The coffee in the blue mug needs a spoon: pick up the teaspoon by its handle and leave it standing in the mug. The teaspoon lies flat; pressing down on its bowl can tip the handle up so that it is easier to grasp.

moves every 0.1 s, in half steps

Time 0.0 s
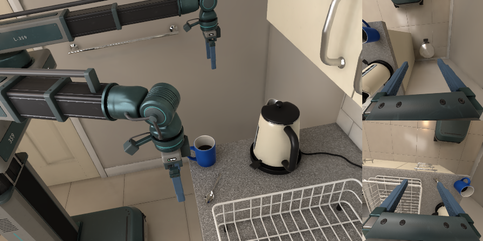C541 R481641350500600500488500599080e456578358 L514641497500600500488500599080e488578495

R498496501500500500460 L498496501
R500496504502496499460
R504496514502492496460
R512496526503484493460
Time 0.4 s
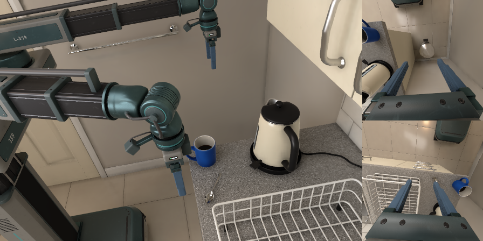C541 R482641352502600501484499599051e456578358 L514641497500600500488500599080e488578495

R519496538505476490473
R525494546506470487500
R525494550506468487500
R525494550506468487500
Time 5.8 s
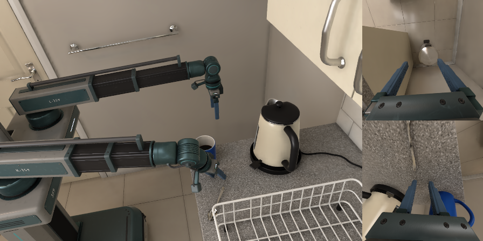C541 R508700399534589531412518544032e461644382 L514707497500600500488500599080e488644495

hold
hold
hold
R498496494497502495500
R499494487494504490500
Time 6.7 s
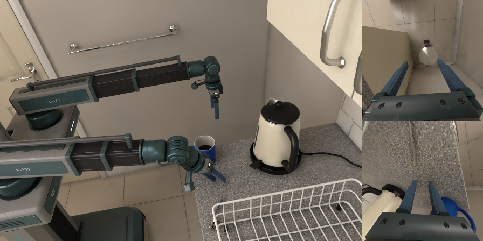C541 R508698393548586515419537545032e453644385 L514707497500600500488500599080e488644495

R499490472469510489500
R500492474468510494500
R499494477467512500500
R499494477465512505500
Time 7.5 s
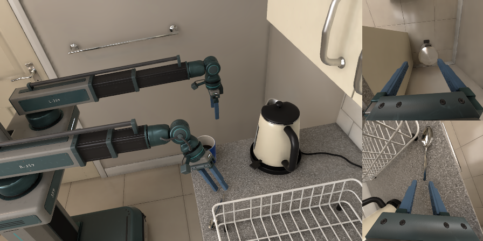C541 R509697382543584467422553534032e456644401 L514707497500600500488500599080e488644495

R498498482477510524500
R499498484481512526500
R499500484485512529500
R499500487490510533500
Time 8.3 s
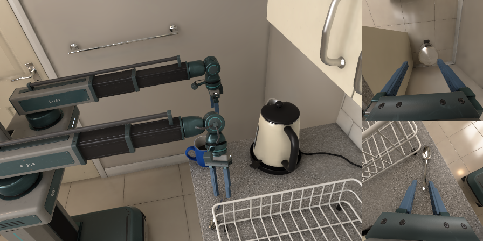C541 R509698377502586449411525538032e483644406 L514707497500600500488500599080e488644495

R496498498503502508500
hold
hold
hold
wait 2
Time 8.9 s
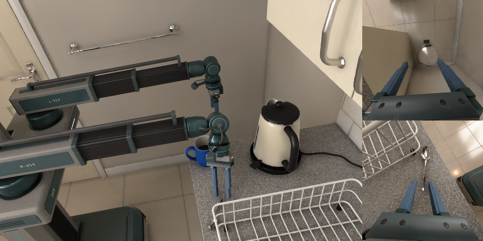C541 R508698377497587450410519540032e485644406 L514707497500600500488500599080e488644495

R497504499509500506500
R495512496518500513500
R497516495522500512500
R498512497522500512500
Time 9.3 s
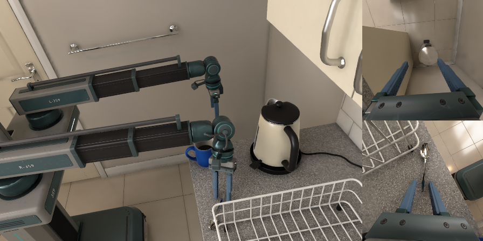C541 R508701376491591459409509541032e488644400 L514707497500600500488500599080e488644495

R496508498516500511500
R498504501512500507500
hold
R498500501503500501469
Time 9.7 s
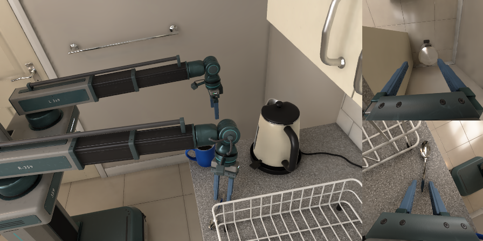C541 R508702376485593467409500542032e492644396 L514707497500600500488500599080e488644495

hold
hold
hold
hold
R497498499 L499498498
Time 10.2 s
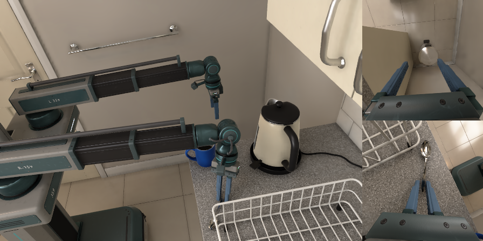C541 R508702376486593468409500541008e492644396 L514707497500600500488500599080e488644495

hold
hold
R494498502500500500500
R493494504497500502500
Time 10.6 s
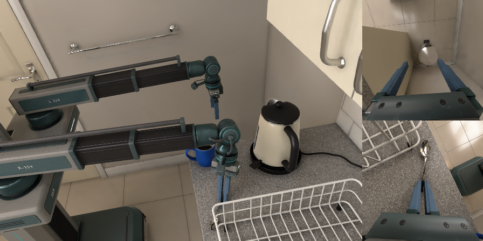C541 R508702376485593467409500541007e492644396 L514707497500600500488500599080e488644495

R490490511493500504500
R489486519490500504500
R489484524490500504500
R491486523492500503500
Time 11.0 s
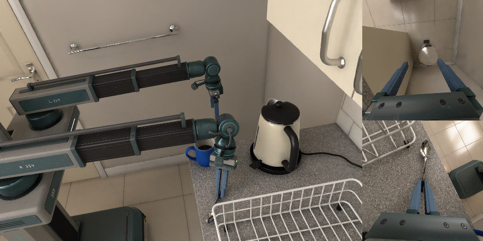C541 R507701380483591461409500541007e492644402 L514707497500600500488500599080e488644494

R494490516
hold
R498494501500500500500
hold
hold
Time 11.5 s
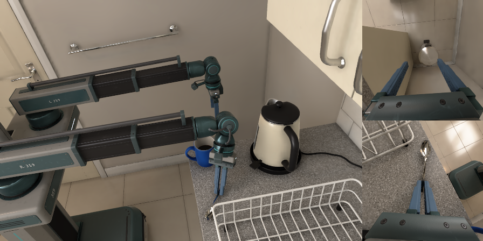C541 R506700382482590460409500541007e492644405 L514707497500600500488500599080e488644494

R497492499 L498492501
R497484499e500488500 L498484501e503488501
R498472501e503476501 L497472499e502476499
R498460501e503464501 L499460498e502464499
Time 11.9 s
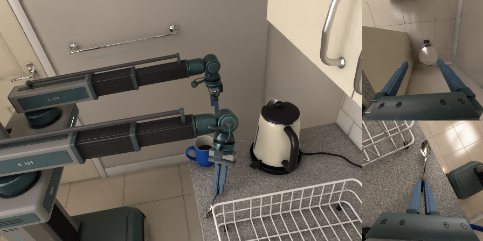C541 R506697382482590460409500541007e492641405 L514703497500600500488500599080e488641495

R498450501e504458502 L499450498e502458499
R497440499e504456507 L498440501e503456501
R497438499e504456507 L498438501e501456502
R500440500e505456504 L498438501e501456502
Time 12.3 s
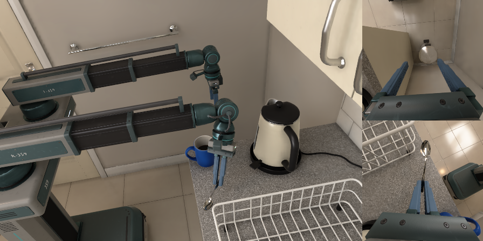C541 R506686382481589458409500541007e492632406 L514693497500600500488500599080e488632495

R500442500e504456502 L497438499e500456500
R497442499e503456501 L497438499e500456500
R497442499e500456500 L499438498e502456499
R497442499e503456501 L499438498e502456499
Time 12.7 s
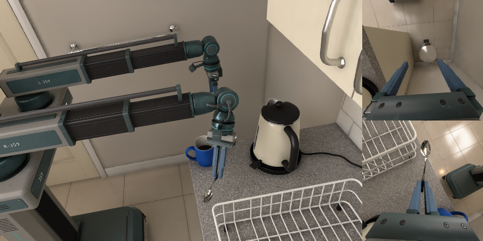C541 R506676382481589458409500541007e492622406 L514683497500600500488500599080e488622494

R499442498e503456501 L498438501e501456502
R497442499e503456501 L498438501e501456502
R497444499e503456501 L498440501e501456502
R498444501e503456501 L497440499e500456500
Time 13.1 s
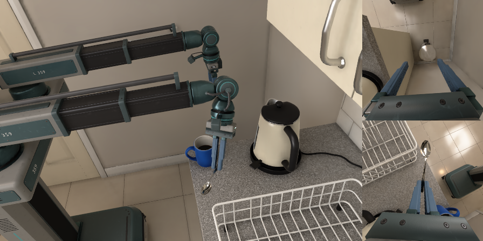C541 R506667382481589458409500541007e492612406 L514673497500600500488500599080e488612495

R500444500e503456501 L497440499e500456500
R498450501e501456497 L497446499e502456499
R497460499e498462494 L497456499e502462499
R497476499e500478496 L497474499e503478501
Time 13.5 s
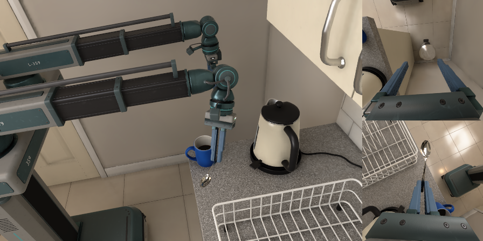C541 R506659382482590460409500541007e492602405 L514665497500600500488500599080e488602494

hold
L500498500
hold
hold
hold
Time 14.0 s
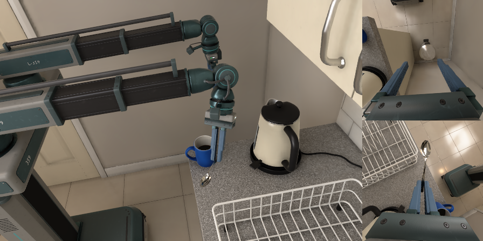C541 R506658382482590460409500541007e492601405 L514664497500600500488500599080e488601494

R498500501504502495500
R499506503507504488500
R501510502511508481500
R503514505517512475500
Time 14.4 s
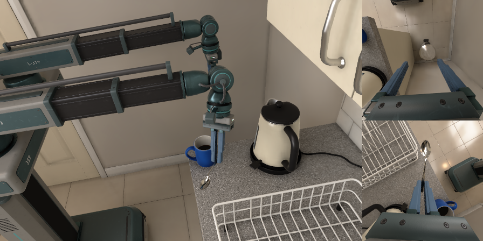C541 R507660382488593465411505544007e488601402 L514664497500600500488500599080e488601494

R503514508519516471500
R502510511519516471500
R502506515519516471500
R504502517521516473500
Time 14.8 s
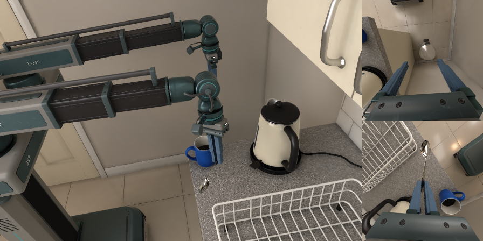C541 R508663385507598481420517558007e479601397 L514664497500600500488500599080e488601495

R503498519522516472500
R501494523523516473500
R499490529522518474500
R500486533522518474500
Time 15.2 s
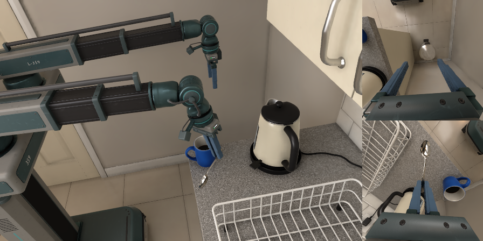C541 R508662390525597495432521570007e469601393 L514664497500600500488500599080e488601494

R499482539524516475500
R497478544525514477500
R497474552525514477500
R497470559527514476500
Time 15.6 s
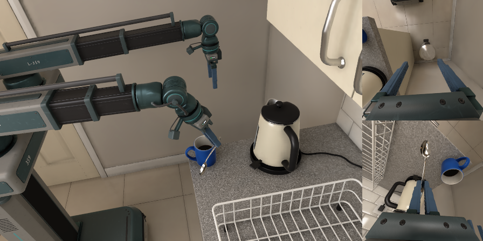C541 R508658401542590510444517581007e458601394 L514664497500600500488500599080e488601494

R494466565528512477500
R491464572529512479500
R491460582530510481500
R489458587530508481500
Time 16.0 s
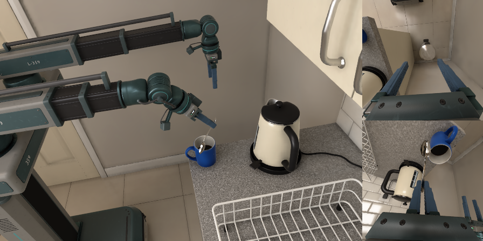C541 R507652415555581522452508588007e447601399 L514664497500600500488500599080e488601494

R491464572524506485500
R493476549516504492500
R496486527510500496500
hold
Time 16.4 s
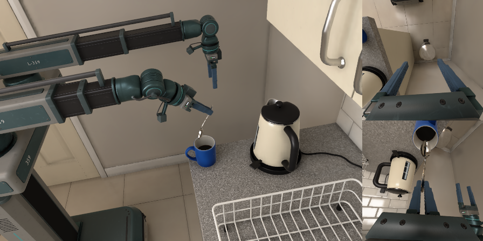C541 R506647426561573531456500590007e442601404 L514664497500600500488500599080e488601494

hold
hold
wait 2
R496496498
hold
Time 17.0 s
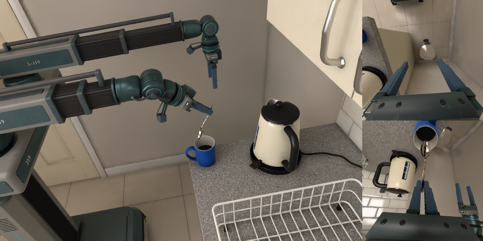C541 R506647426561573531455500589007e442601404 L514664497500600500488500599080e488601494

hold
hold
R497500499 L497500499
R497510499e499514503 L497510499e500514500
R498524501e499528503 L497524499e500528500
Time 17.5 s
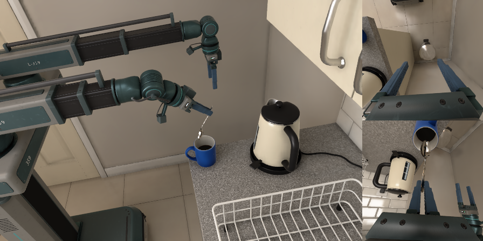C541 R506648426561573531455500589007e442602404 L514665497500600500488500599080e488602494

R498540501e502538503 L498540501e501538502
R497552499e505544504 L498552501e501544502
R497554499e505544504 L498554501e500544500
R497550499501500497500e504544502 L499554498e502544499
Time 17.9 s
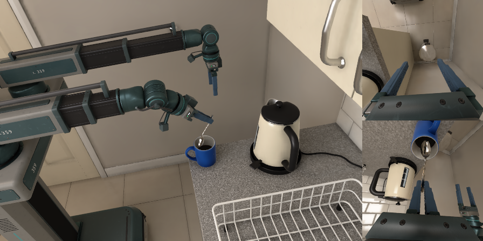C541 R506657426560574531455500589007e443612404 L514673497500600500488500599080e488612495

R497548499e501544502 L499554498e502544499
R497546499e501544502 L497552499e500544500
R499548498e503544501 L497554499e500544500
R499548498e503544501 L498554501e500544500
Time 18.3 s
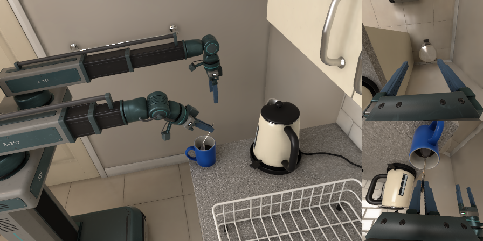C541 R506668426560574530455500589007e443622404 L514685497500600500488500599080e488622494

R498546501e501544502 L498552501e500544500
R498538501e496544500 L497544499e500544500
R497522499e494532499 L497528499e500532500
hold
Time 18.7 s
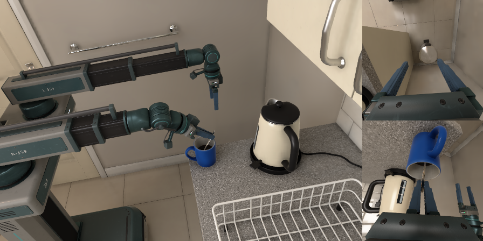C541 R506677426562573531455500589007e442631404 L514694497500600500488500599080e488631495

R497496499
hold
hold
R498496501500500500516
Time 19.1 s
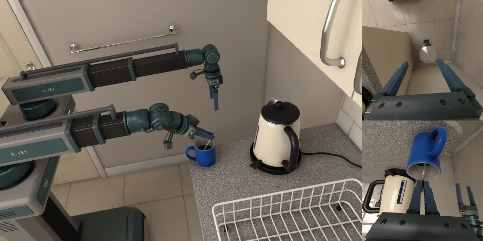C541 R506676426561573531455500589007e442631404 L514694497500600500488500599080e488631495

hold
hold
hold
hold
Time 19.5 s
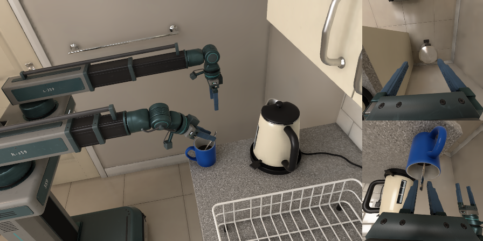C541 R506676426562573531455500589023e442631404 L514694497500600500488500599080e488631495

hold
hold
R495492496502500496500
R490482495504500491540
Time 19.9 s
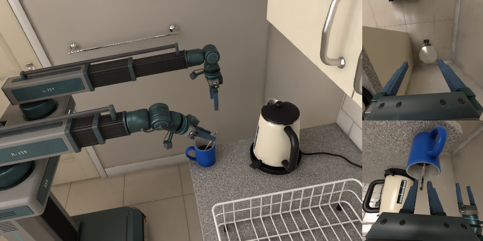C541 R506676426562572531455500589023e441631404 L514694497500600500488500599080e488631495

R479466490508500483540
R470448486513500473540
R459436481516500469540
R452434476516500469540
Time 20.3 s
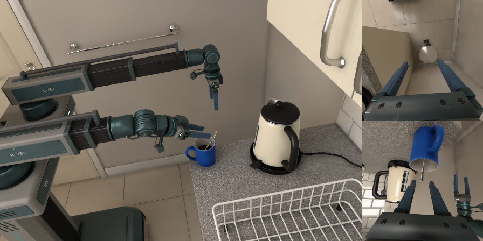C541 R501668424572560536455500589036e428631398 L514694497500600500488500599080e488631495

R455448479511500476537
R466466484506502484500
R481482493
R492492498
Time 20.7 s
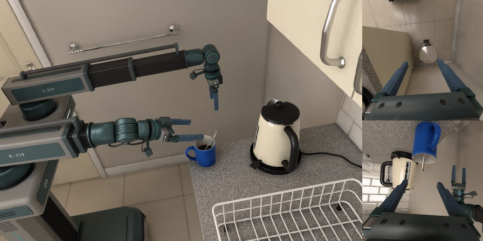C541 R493659420580546539456500590080e417631394 L514694497500600500488500599080e488631495

hold
hold
hold
hold
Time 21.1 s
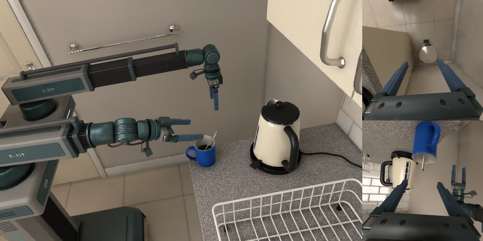C541 R493659420580545539456500590080e417631394 L514694497500600500488500599080e488631495

hold
hold
hold
hold
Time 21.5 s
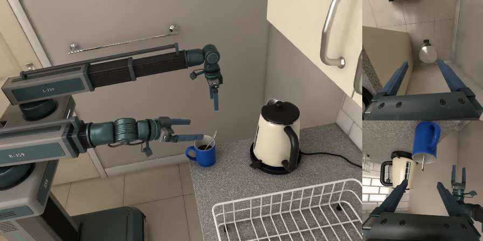C541 R492659420580545539456500590080e417631394 L514694497500600500488500599080e488631495

hold
hold
hold
hold
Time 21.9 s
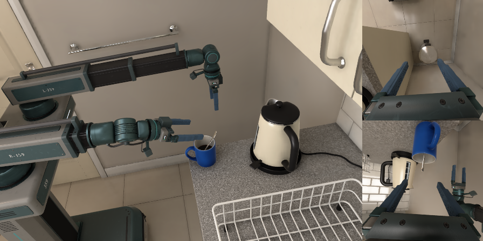C541 R492659420580545539456500590080e417631394 L514694497500600500488500599080e488631495

hold
hold
hold
hold
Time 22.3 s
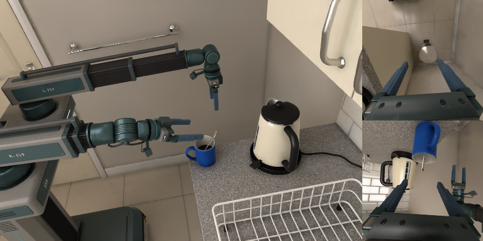C541 R492659420580545539456500590080e417631394 L514694497500600500488500599080e488631495

done
